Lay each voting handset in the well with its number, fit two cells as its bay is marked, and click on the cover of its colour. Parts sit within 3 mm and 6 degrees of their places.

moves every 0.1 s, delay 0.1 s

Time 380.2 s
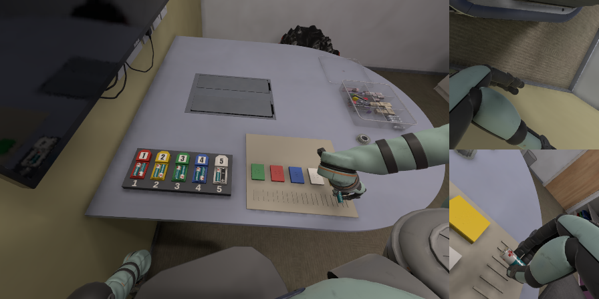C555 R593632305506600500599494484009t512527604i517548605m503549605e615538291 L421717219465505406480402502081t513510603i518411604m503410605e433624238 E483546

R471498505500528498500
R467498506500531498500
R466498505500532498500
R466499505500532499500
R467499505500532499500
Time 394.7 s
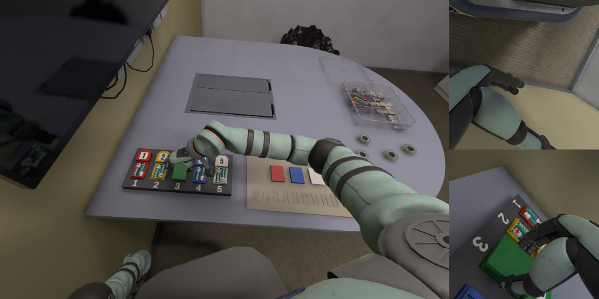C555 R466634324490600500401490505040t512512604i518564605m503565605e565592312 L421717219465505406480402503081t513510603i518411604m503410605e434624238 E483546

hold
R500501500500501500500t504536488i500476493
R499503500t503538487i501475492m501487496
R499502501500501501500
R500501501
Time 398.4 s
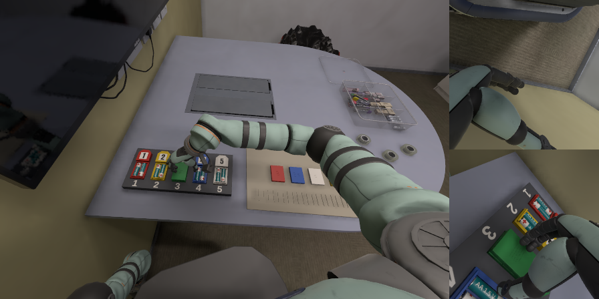C555 R471633324509600500401509505054t513506604i517572605m503573605e562586317 L421717219465505406480402503081t513510603i518411604m503410605e434624238 E483546

R505507499500500499500
R502509499
R501512499
R502512500
R502512500i501501501m500500501
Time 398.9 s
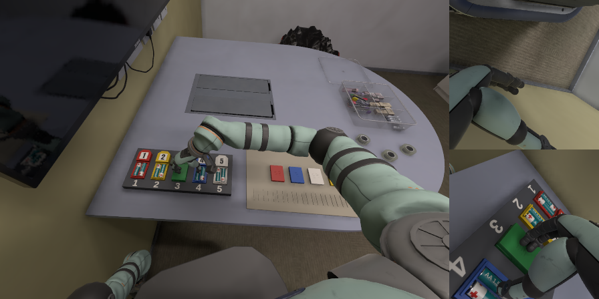C555 R472635325509600500401509505053t513506604i517572605m503572604e564586317 L421717219465505406480402502081t513510603i518411604m503410605e434624239 E483546

hold
Ri501502501
Rm500502502
hold
R503510499i500503501
R503505499i500504501
R503498499
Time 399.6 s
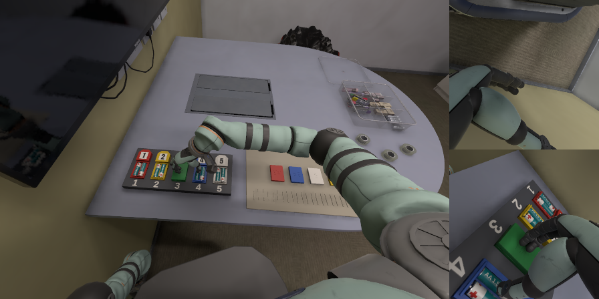C555 R473635325508600500400508505054t513506604i518572605m504572605e564587317 L421717219465505406480402502081t513510603i518411604m503410605e434624239 E483546

R508489500m499502501
R517482500500500498500i500501500
R531484500500500500500i500499499m500499499e530487498
R544492500500500502500i500498499e543490491
R552497501500500503500e550491484
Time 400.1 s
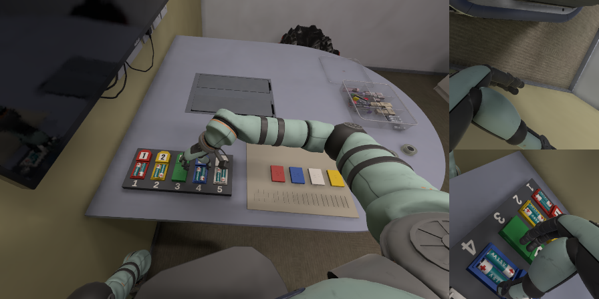C555 R483629324510600500401510505055t513506604i518574605m503574606e572582316 L421717219465505406480402503081t513510603i518411604m503410605e434624238 E483546

R555499502500501502500
R556500502500501502500
R556500502500500503500
R556499502500500503500
R556499502500500502500
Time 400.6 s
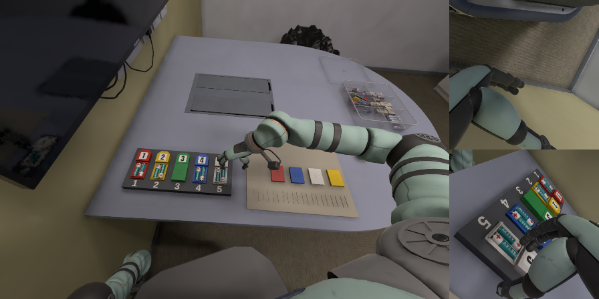C555 R513629326503600500400503506054t513506604i518573605m503573605e600576304 L421717219465505406480402503081t513510603i518411604m503410605e434624238 E483546

R555500503500500502500e534470471
R555500503500500502500
R552500502500500502500
R547502501500500502500
R534510500
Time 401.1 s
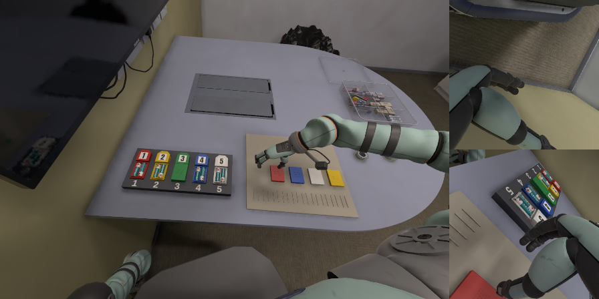C555 R543630327499600501400498506054t513506604i518573605m503573605e618560287 L421717219465505406480402503081t513510603i518411604m503410605e433624238 E483546

R520517500500500501500
R509518500
R502514499
R499506498
hold
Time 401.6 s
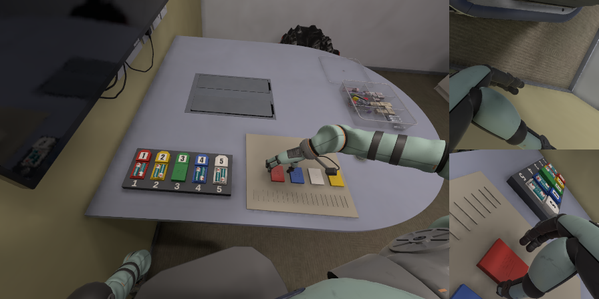C555 R551638328497600501400497506054t513506604i518573605m503573605e621561282 L421717219465505406480402503081t513510603i518411604m503410605e433624238 E483546

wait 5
R499498499
hold
hold
R499504499
R500509499499501499500
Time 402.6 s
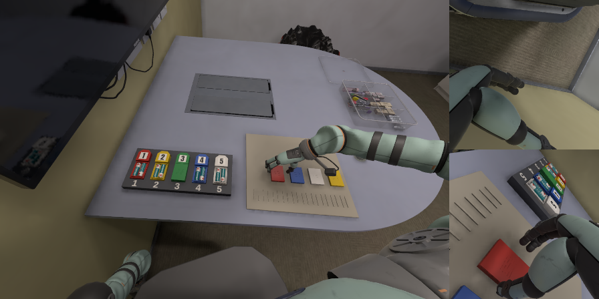C555 R551638328497600501400497506054t513506604i518573605m503573605e621561283 L421717219465505406480402503081t513510603i518411604m503410605e433624238 E483546

R500509499
R500507499
hold
hold
Rt500504500i500496500m500497500
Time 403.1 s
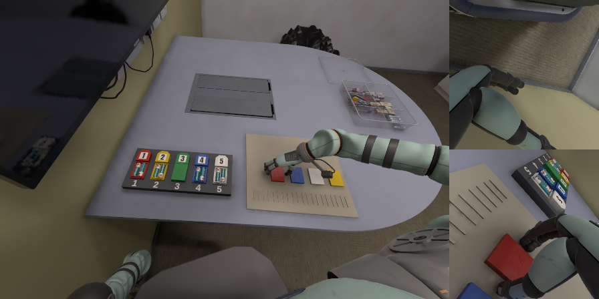C555 R551642328498600500400498507054t513506604i518573605m503573605e620564283 L421717219465505406480402503081t513510603i518411604m503410605e433624238 E483546

Rt500509500i500491500m500492500
R499500499t500504500i500495500m500494500
R499500499t501512500i500494500m500497500
Rt502527495i500486498m500494498
Rt503541488i499478494m500489497
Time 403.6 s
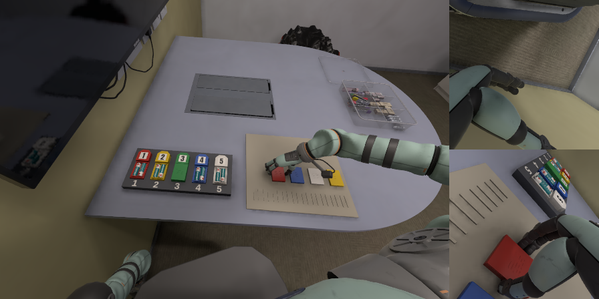C555 R551642328498600500400498507044t513509604i518565605m503567605e620564283 L421717219465505406480402503081t513510603i518411604m503410605e433624238 E483546

Rt504541486i499476493m500489497
Rt504541485i499474492m500487497
Ri500473492m501486497
hold
hold
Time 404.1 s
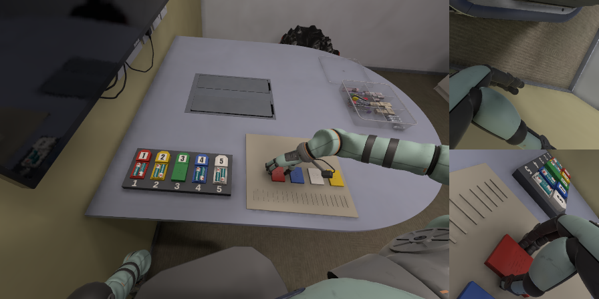C555 R551642328499600500400499507040t513512604i518564605m504565605e620564283 L421717219465505406480402503081t513510603i518411604m503410605e433624238 E483546

hold
Rt504540485i498475492m500488496
R499499499t503538487i498477493
R499497499t503536488m499489497
R499491499i499478494
R499484499t503535489m500489497
R496476499
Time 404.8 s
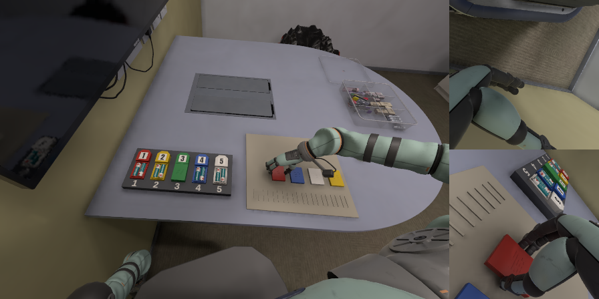C555 R551640328498600500400498507040t513512605i517564605m503565605e620563283 L421717219465505406480402503081t513510603i518411604m503410605e433624238 E483546

R491471498
R480478498500500501500
R468488499
R459495499500500501500
R456498499
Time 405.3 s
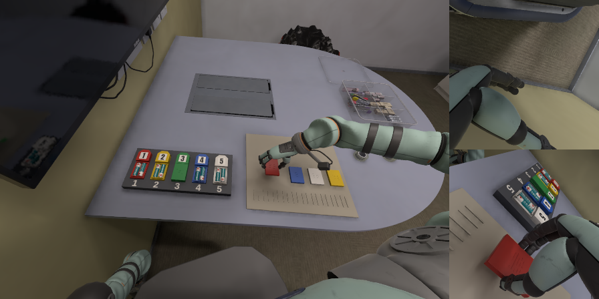C555 R540630328497600500400497507040t513512605i517564605m503565605e619560286 L421717219465505406480402503081t513510603i518411604m503410605e433624238 E483546

R455498498500500501500
R454498498
R454498498500500501500
R455498498
R455498498501500502500
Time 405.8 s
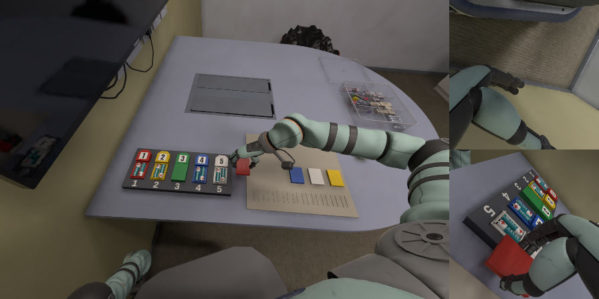C555 R515630327496600499400496507040t513512605i517564605m503565605e607573298 L421717219465505406480402503081t513510603i518411604m503410605e434624238 E483546

R454498498
R455498498
R455498499500500501500
R455498498e462511517
R455498498501500501500e461508515
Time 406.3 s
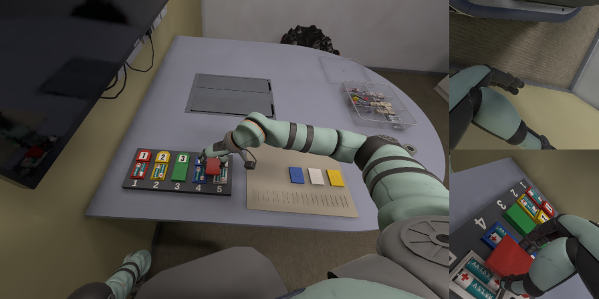C555 R490630327494600499400494507040t513512605i517564605m503565605e589583308 L421717219465505406480402503081t513510603i518411604m503410605e434624238 E483546

R455498498501500502500e460509512
R455498498
R456498499
R456499499500500501500
R456499498
